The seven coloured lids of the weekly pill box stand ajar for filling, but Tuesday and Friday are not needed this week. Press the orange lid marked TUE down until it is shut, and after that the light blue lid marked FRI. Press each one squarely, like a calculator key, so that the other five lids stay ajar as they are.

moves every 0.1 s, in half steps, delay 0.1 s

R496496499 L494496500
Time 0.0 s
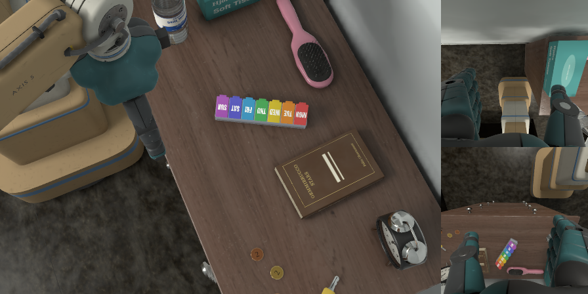C573 R460687328499600500462500592156t500404681i543593684m514593684r486593684l457593684e400607272 L487685469500600501539501408156t500597680i543407683m514407683r486407683l457407683e404632468

R508498500499496499500
R527500497497488494500
R548504498494478492500
R566508495492470490500
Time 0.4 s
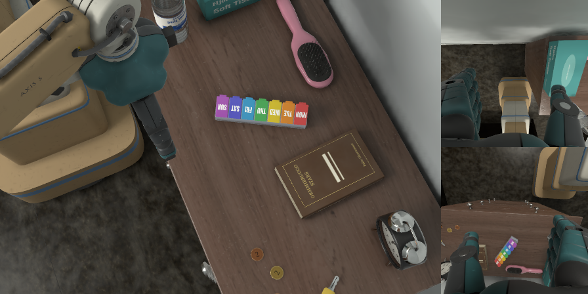C573 R464688327502600499455502589156t500404681i543593684m514593684r486593684l457593684e401612273 L487685469500600501539501408156t500597680i543407683m514407683r486407683l457407683e404632468

R576510499490468491500
R578510500487468491500
R578510500487468491500
R578512500485468492500
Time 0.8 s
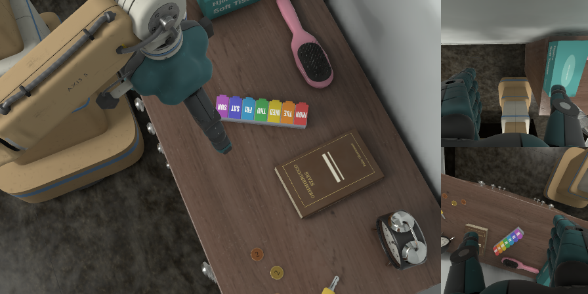C573 R482691327508599493435510575156t500404681i543593684m514593684r486593684l457593684e407631284 L487685469500600501539501408156t500597680i543407683m514407683r486407683l457407683e404632468

R577512502484468494500
R577510502483468495500
R577510502483468495500
R577510502481468497500
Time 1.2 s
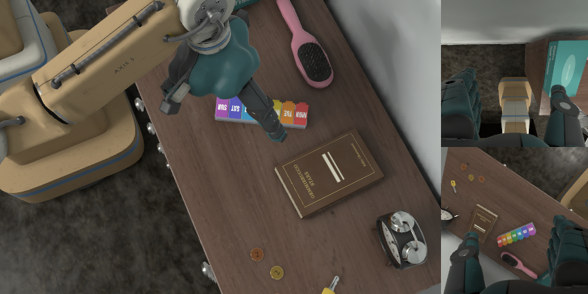C573 R500695327513598485418519555156t500404681i543593684m514593684r486593684l457593684e416643299 L487685469500600501539501408156t500597680i543407683m514407683r486407683l457407683e404633468

R575510501481468497500
R575510501481468497500
R574512499479470497500
R574512499479470497500
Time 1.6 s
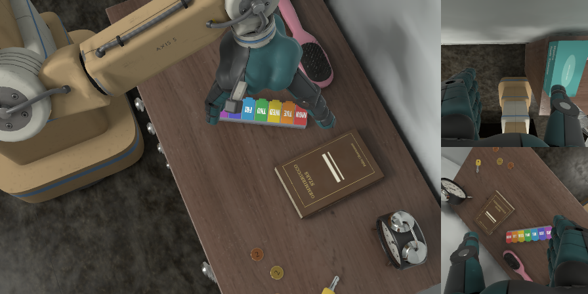C573 R517699327518596476408524530156t500404681i543593684m514593684r486593684l457593684e426647314 L487685469500600501539501408156t500597680i543407683m514407683r486407683l457407683e404633468

R567510501481472497500
R555506502486478498500
R540504501489484498500
R527500500493488496500
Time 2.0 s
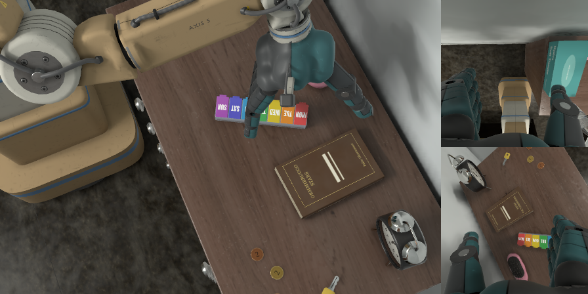C573 R531702328522592469404526508156t500404681i543593684m514593684r486593684l457593684e435646326 L487685469500600501539501408156t500597680i543407683m514407683r486407683l457407683e404633468

R514498499496492496500
R506496500
hold
R497496500499500499500
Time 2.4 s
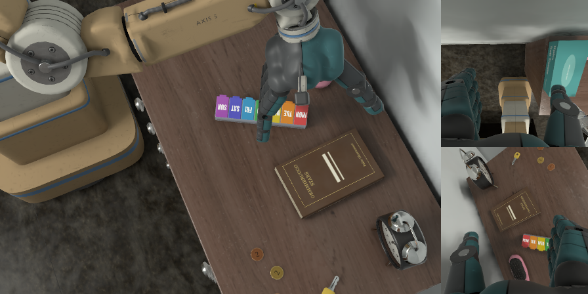C573 R535703328525591468404527503156t500404681i543593684m514593684r486593684l457593684e437645330 L487685469500600501539501408156t500597680i543407683m514407683r486407683l457407683e404633468

hold
hold
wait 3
R493492502
R492490500
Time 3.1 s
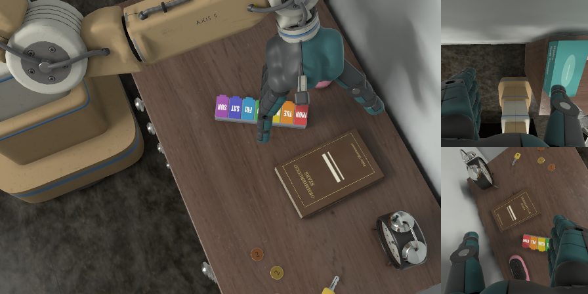C573 R535703328525591467404527502156t500404681i543593684m514593684r486593684l457593684e437645330 L487685469500600501539501408156t500597680i543407683m514407683r486407683l457407683e404633468

hold
hold
hold
R511498499
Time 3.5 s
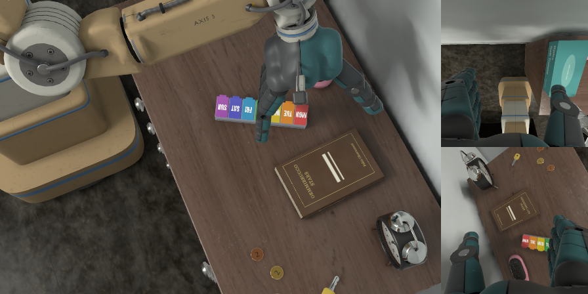C573 R534702328525591467404527502156t500404681i543593684m514593684r486593684l457593684e437646329 L487685469500600501539501408156t500597680i543407683m514407683r486407683l457407683e404633468

R525506496
R541514494
R545522492
R532520494
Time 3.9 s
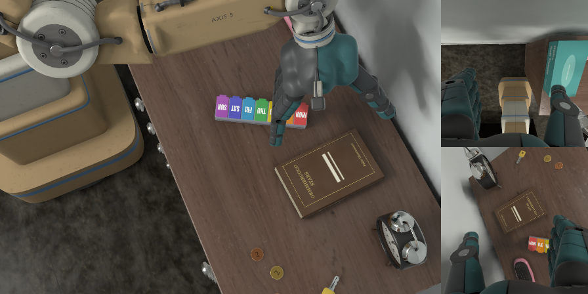C573 R542706326525591467404527502156t500404681i543593684m514593684r486593684l457593684e442641334 L487685469500600501539501408156t500597680i543407683m514407683r486407683l457407683e404633468

R514518499500498497500
R503512500
R493506499
R493500502
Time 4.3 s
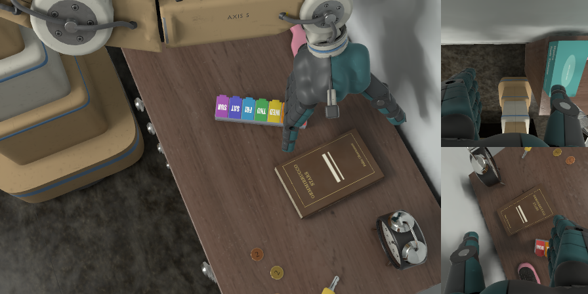C573 R546711326525591467404527502156t500404681i543593684m514593684r486593684l457593684e447637340 L487685469500600501539501408156t500597680i543407683m514407683r486407683l457407683e404633468

R493500502
hold
hold
hold
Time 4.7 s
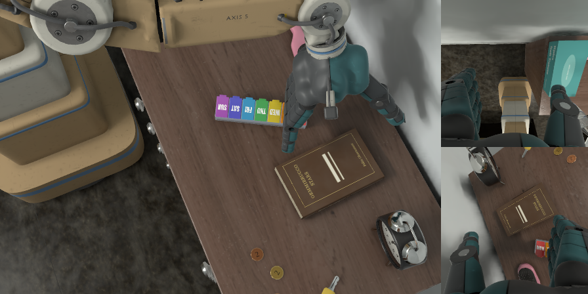C573 R546712326526591467404528502156t500404681i543593684m514593684r486593684l457593684e447637340 L487685469500600501539501408156t500597680i543407683m514407683r486407683l457407683e404633468

hold
R494496497
R494498497500502500500
R494502500
R493508502
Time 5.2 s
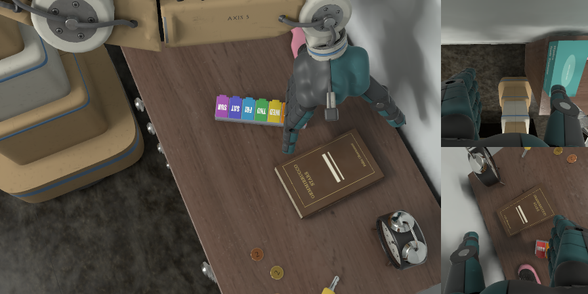C573 R547712325525591467404528502156t500404681i543593684m514593684r486593684l457593684e447636340 L487685469500600501539501408156t500597680i543407683m514407683r486407683l457407683e404633468

R492512500
R492510500
R490508502
R490506502
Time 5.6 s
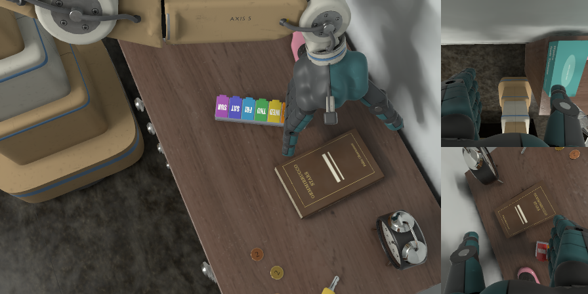C573 R547717325525591467404527502156t500404681i543593684m514593684r486593684l457593684e448635343 L487685469500600501539501408156t500597680i543407683m514407683r486407683l457407683e404633468

R490502502
R490494502
R489478501
R489464501
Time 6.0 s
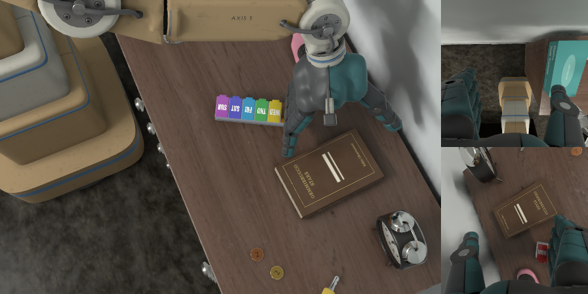C573 R547718326525591467404527502156t500404681i543593684m514593684r486593684l457593684e449634344 L487685469500600501539501408156t500597680i543407683m514407683r486407683l457407683e404633468

R490456499
R489454501
R473458503
R455468505
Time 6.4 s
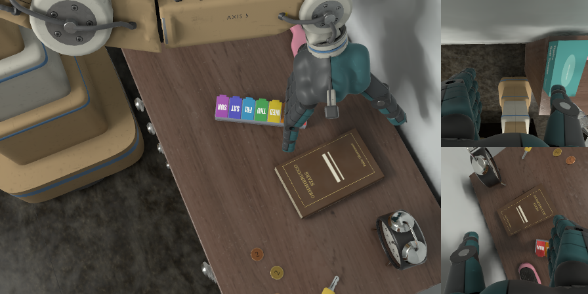C573 R546709326525591467404528502156t500404681i543593684m514593684r486593684l457593684e447637340 L487685469500600501539501408156t500597680i543407683m514407683r486407683l457407683e404633468

R437478507
R427488509
R431500508
R448508507
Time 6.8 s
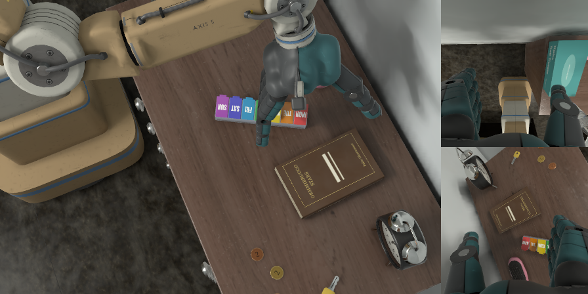C573 R533706327526591467404528502156t500404681i543593684m514593684r486593684l457593684e436646329 L487685469500600501539501408156t500597680i543407683m514407683r486407683l457407683e404633468

R468512506
R483514504
R493512502
R496508502
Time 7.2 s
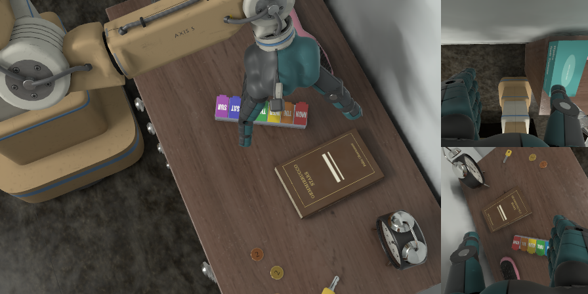C573 R527709328526591467404528502156t500404681i543593684m514593684r486593684l457593684e430651326 L487685469500600501539501408156t500597680i543407683m514407683r486407683l457407683e404633468

R496502502
R494498500
hold
R497496500
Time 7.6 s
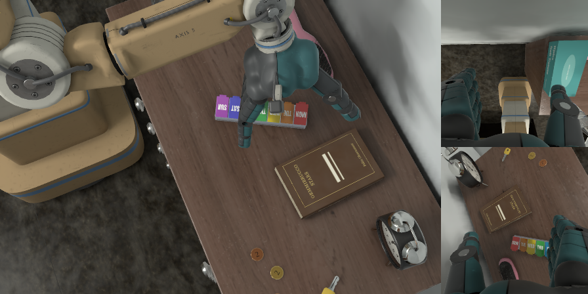C573 R527711328525591467404527503156t500404681i543593684m514593684r486593684l457593684e430651327 L487685469500600501539501408156t500597680i543407683m514407683r486407683l457407683e404633468

hold
hold
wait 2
R496506502
R497516503
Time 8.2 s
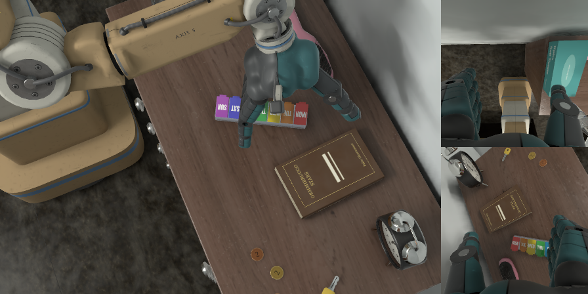C573 R527711328525591467404528503156t500404681i543593684m514593684r486593684l457593684e430651327 L487685469500600501539501408156t500597680i543407683m514407683r486407683l457407683e404633468

R497516503
R497514503
R496512502
R496512502
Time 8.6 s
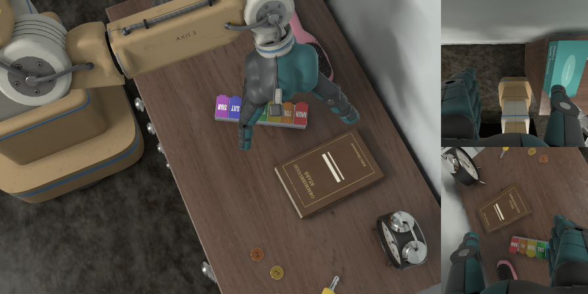C573 R527715328525591467404527503156t500404681i543593684m514593684r486593684l457593684e429652329 L487685469500600501539501408156t500597680i543407683m514407683r486407683l457407683e404633468

R496512502
R496510502
hold
R496500499
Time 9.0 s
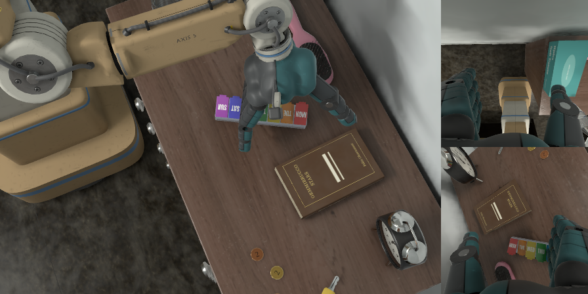C573 R527718328525591467404527502156t500404681i543593684m514593684r486593684l457593684e429653330 L487685469500600501539501408156t500597680i543407683m514407683r486407683l457407683e404633468

hold
hold
R494484500
R494470500
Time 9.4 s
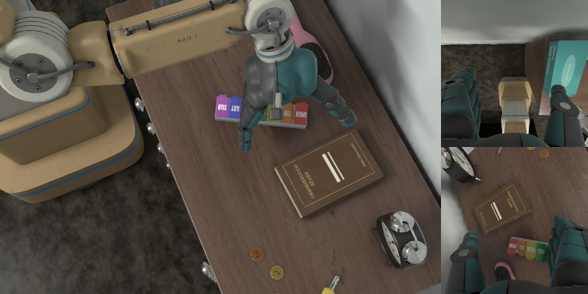C573 R527719328525591468404527503156t500404681i543593684m514593684r486593684l457593684e430653330 L487685469500600501539501408156t500597680i543407683m514407683r486407683l457407683e404633468

R497458500
R496454499500500497500
R496456496500510492500
R498464490499524486500
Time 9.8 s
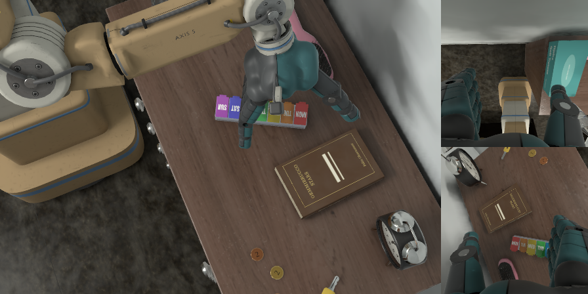C573 R527711328526591468404528502156t500404681i543593684m514593684r486593684l457593684e429652327 L487685469500600501539501408156t500597680i543407683m514407683r486407683l457407683e404633468

R504466490499530483500
R508468497498530482500
R514470502499530480500
R517474508499532480500
